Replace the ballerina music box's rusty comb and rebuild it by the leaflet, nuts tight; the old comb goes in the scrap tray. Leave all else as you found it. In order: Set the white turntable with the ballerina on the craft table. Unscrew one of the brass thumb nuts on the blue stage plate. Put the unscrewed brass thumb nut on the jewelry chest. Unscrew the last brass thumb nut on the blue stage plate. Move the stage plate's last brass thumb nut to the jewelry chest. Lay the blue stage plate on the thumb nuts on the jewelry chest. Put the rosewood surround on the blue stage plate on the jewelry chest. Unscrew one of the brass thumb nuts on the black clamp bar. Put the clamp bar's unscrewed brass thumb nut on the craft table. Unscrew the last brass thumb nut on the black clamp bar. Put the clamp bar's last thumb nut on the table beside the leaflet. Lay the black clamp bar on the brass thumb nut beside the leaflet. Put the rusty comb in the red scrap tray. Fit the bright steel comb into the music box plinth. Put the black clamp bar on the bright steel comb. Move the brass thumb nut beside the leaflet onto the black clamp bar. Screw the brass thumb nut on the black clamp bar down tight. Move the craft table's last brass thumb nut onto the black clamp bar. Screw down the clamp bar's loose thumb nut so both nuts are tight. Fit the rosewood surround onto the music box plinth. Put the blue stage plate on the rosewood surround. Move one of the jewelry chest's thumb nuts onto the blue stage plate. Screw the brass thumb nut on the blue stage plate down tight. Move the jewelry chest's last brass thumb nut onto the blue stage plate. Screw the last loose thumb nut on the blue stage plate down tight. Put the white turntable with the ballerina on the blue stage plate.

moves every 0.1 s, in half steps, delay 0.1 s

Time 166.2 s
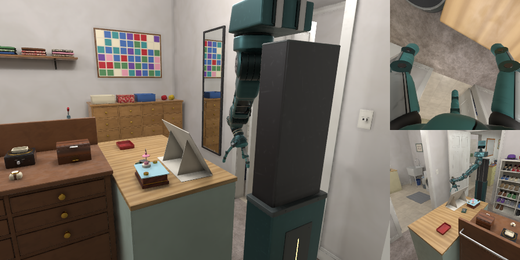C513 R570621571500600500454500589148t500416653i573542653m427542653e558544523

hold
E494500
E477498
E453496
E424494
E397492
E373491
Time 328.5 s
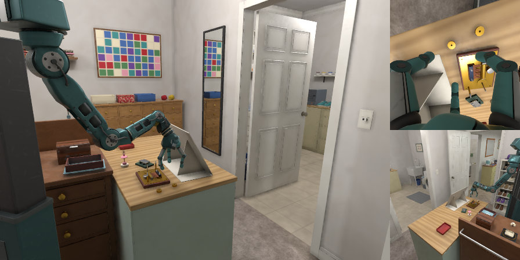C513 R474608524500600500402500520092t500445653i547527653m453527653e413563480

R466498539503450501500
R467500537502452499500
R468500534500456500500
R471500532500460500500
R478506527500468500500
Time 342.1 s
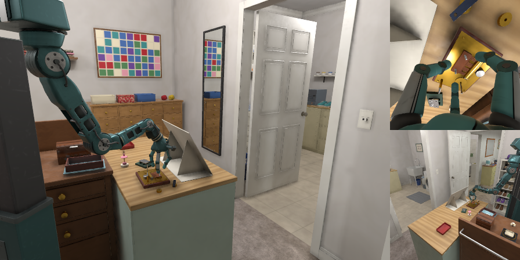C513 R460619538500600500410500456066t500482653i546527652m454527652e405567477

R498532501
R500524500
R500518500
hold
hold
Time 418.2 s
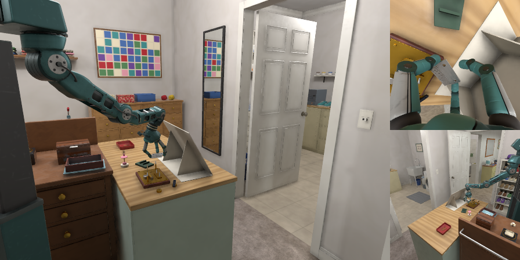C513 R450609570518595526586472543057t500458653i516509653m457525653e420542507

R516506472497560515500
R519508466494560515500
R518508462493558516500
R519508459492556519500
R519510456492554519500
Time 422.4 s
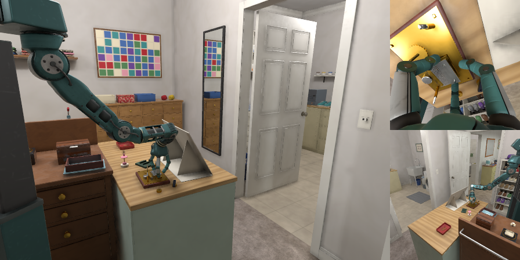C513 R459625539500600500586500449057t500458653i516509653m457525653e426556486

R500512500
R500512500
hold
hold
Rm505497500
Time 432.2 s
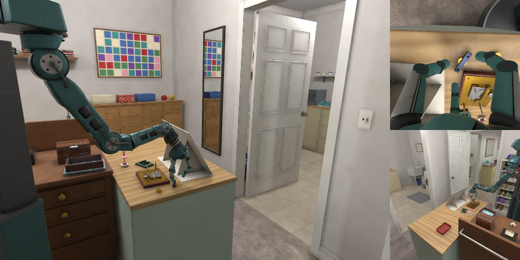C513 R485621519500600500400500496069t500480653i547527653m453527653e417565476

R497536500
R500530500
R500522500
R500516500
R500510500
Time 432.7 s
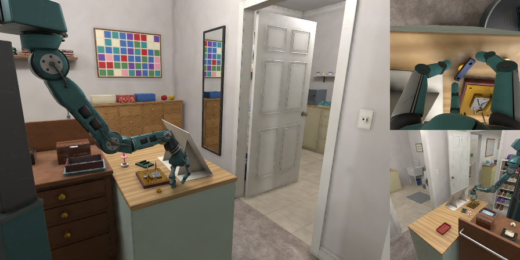C513 R485630519500600500400500496067t500482653i547527653m453527653e417565476

hold
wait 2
Ri493496500m507496500
hold
Ri493496500m507496500
Ri494496500m506497500
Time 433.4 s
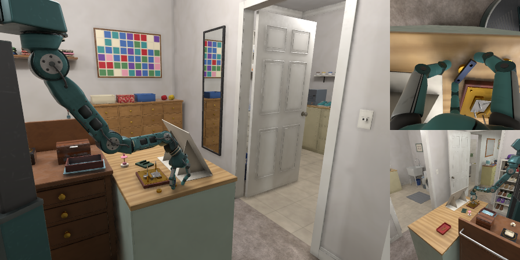C513 R485631519500600500400500496061t500482653i543525653m457525653e417565476

Ri493496500m506496500
Ri494496499
hold
Rm506497499
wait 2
R500496500
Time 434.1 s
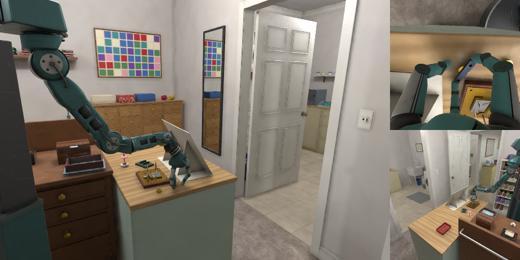C513 R485631519500600500400500496057t500482653i540523653m460523653e417565476

R500492500
R500490500
R500484500
R500468500
R499450498
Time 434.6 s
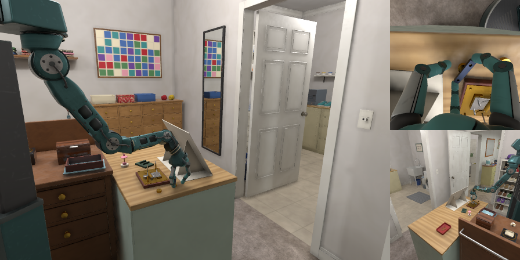C513 R485629519500600500400500496057t500482653i540523653m460523653e417565476

R500426500
R500408500
R501398502
R500394500
R500392500
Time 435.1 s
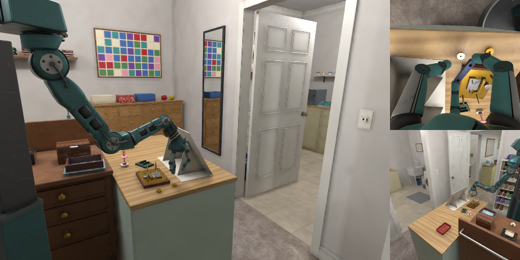C513 R485608519500600500400500496057t500482653i540523653m460523653e418565476

R500392500
R497394503500498503500
R489398509498492501500
R470426524500482500500
R449456539500470500500
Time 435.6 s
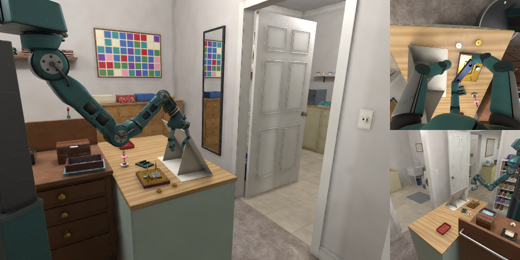C513 R484580519500600500400500494057t500482653i540523653m460523653e424559482

R438480545498464501500
R437496546498464501500
R440520546501466502500
R446540541501468502500
R466568525500480500500
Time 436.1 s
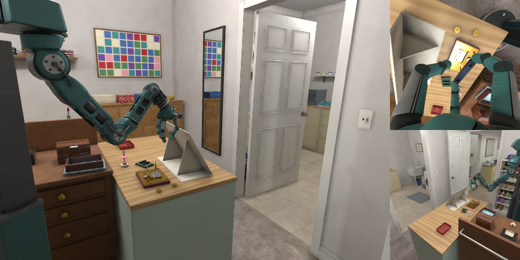C513 R469576531500600500407500464057t500482653i540523653m460523653e418560486

R485590510500492500500
R496594501
R500588500
R500578500
R500566500
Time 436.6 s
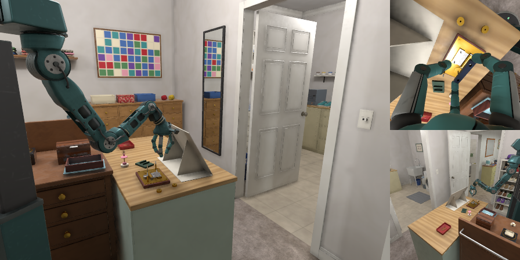C513 R464598534500600500411500455057t500482653i540523653m460523653e410567480

R500554500
R500546500
R500534500
R500524500
R499514498
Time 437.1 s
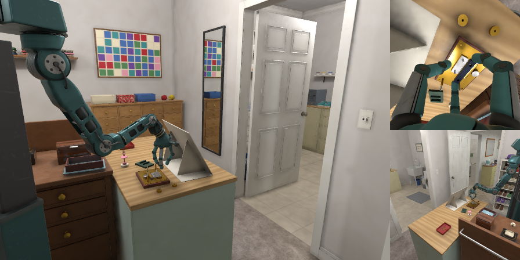C513 R464612535500600500411500455057t500482653i540523653m460523653e408569477

R499504498
hold
hold
hold
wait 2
R493500513
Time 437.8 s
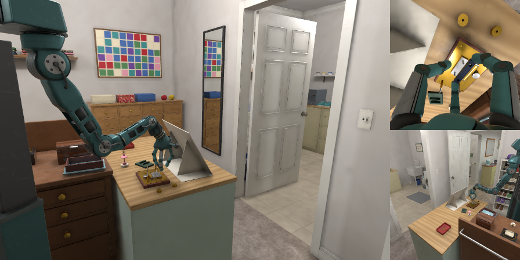C513 R464614534500600500411500455057t500482653i540523653m460523653e407569476

R485502525500502500500
R485510523
R490518513500502500500
R495520507
R498518501
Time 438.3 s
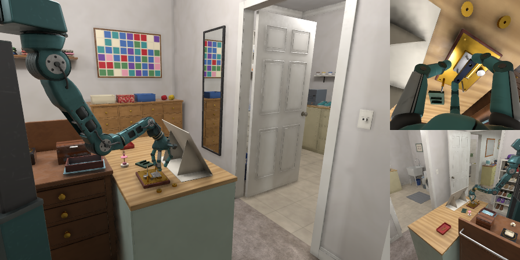C513 R461616539500600500410500456057t500482653i540523653m460523653e407568478

R500516500
R500514500
R500510500
R500508500
R498508501
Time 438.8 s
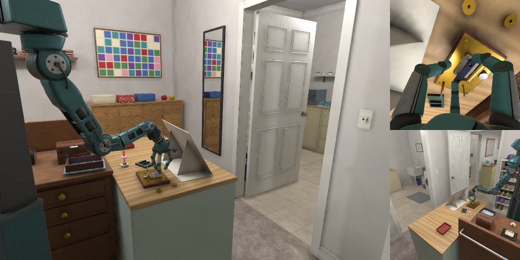C513 R461620539500600500410500456057t500482653i540523653m460523653e406569478

R497506503
R496504498
R496502495
R501502494
R506502495
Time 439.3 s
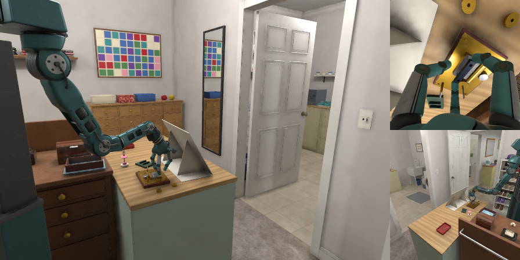C513 R461621539500600500410500456057t500482653i540523653m460523653e406569478

R506502501
R505500506
R499500506
R495498504
R496500501
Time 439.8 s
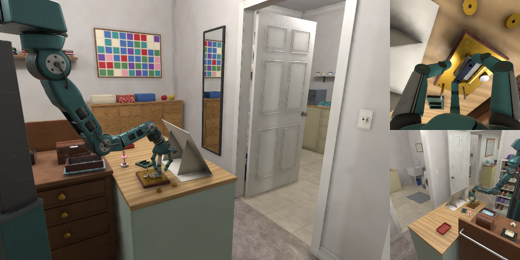C513 R461622539500600500410500456057t500482653i540523653m459523653e406568478

R499504498
R500508497
R502510499
R500510500
R500510500
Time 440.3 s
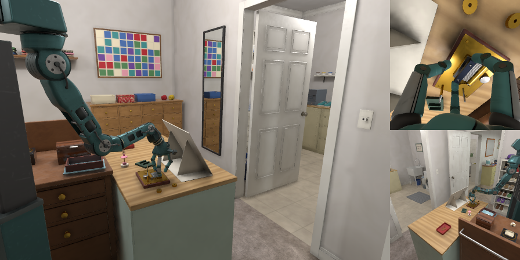C513 R461623539500600500410500457057t500482653i540523653m460523653e406569478

R500512500
R500510500
R500506500
hold
hold
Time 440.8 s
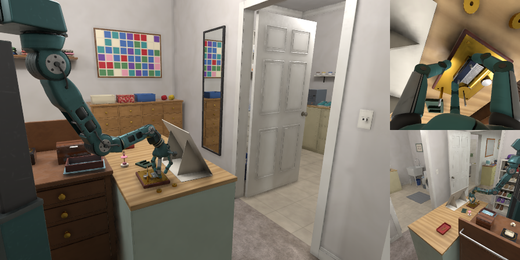C513 R461626539500600500410500456057t500482653i540523653m460523653e406569478

Ri507504500m493504500
hold
Ri507504500m493504500
hold
Ri501501500m499501500
hold
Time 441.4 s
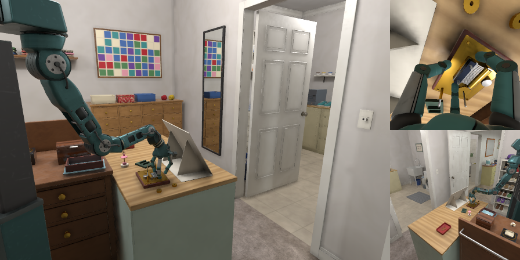C513 R461626539500600500410500457068t500482653i547527653m453527653e406569478

Ri499500500m501500500
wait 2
R500474500t500492500i495497500m504497500
R502448499i491495500m509495500
R505428493500508500500i490494500m510494500
R511422486498518501500i490494500m510494500
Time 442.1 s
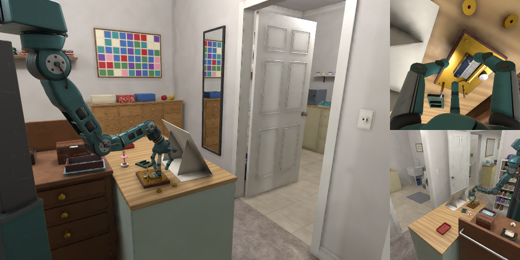C513 R461619539500600500410500457064t500476653i541524653m458524653e406569478

R524440476498530501500i489494500m511494500
R533466468500542500500i489494500m511494500
R537488460500550500500i489494500m511494500
R537496460498552501500t500502499i498499499m502499499
R537500460498550501500t500506498i495497498m505497498
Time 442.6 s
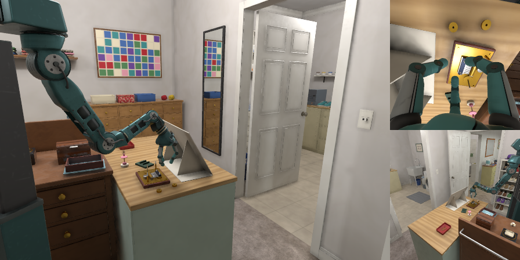C513 R469608530500600501400500491041t500475653i526515653m473515653e410567479

R537500463500550500500t500500499i496498500m504498500
R537506463499548498500t500501499i496498499m505497499
R534514465497546500500t500504498i492496497m508495497
R525532470498536501500t500498501i499500500m501500500
R518548481500526500500t500500501i498499500m502499500
